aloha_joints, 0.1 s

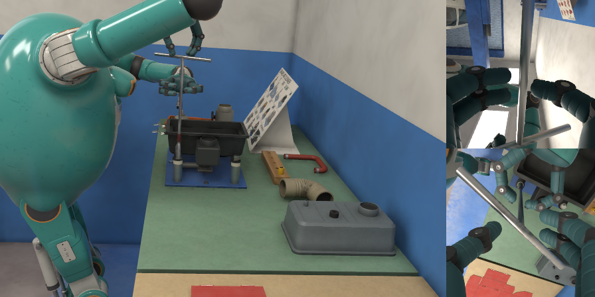R joints 115 58 -61 112 -56 103 -106, 313 -93 402, 0 0 -100, 97 23 0, 40, tips 0 -29 145, 12 28 147, -12 28 147. L joints 60 45 -58 114 -30 32 10, 311 -102 290, -28 -96 1, 96 -28 1, 18, tips 0 18 129, 12 -17 130, -12 -17 131. Torso joints 487. Base. Camera -34 -1387 572, 34 89 -32, 94 -33 7
[1.051, 0.785, -1.019, 1.984, -0.520, 0.560, 0.174, 0.14, 0.000, 0.018, 0.129, 0.012, -0.017, 0.130, -0.012, -0.017, 0.131, 2.011, 1.006, -1.061, 1.963, -0.984, 1.796, -1.852, 0.32, 0.000, -0.029, 0.145, 0.012, 0.028, 0.147, -0.012, 0.028, 0.147, 0.487, 0.000, 0.000, 0.000]

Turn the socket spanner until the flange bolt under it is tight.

[1.049, 0.785, -1.020, 1.984, -0.520, 0.561, 0.173, 0.14, 0.000, 0.017, 0.129, 0.012, -0.017, 0.130, -0.012, -0.017, 0.131, 1.984, 1.006, -1.065, 1.993, -1.005, 1.775, -1.853, 0.32, 0.000, -0.029, 0.145, 0.012, 0.028, 0.147, -0.012, 0.028, 0.146, 0.486, 0.000, 0.000, 0.000]
